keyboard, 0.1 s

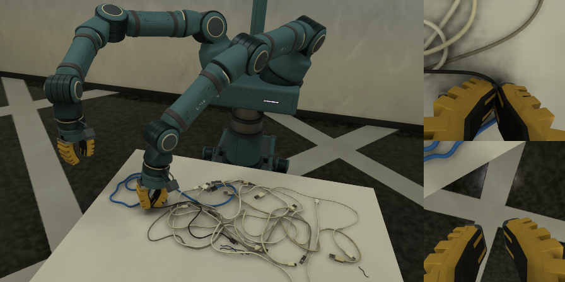R -352 503 702, 0 100 -1, -52 -1 -85, 19. L -145 589 611, -17 97 -18, -87 -24 -43, 0. Camera 611, 2 53 85, 100 -3 0

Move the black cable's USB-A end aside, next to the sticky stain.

R> q7 x2 L> z14
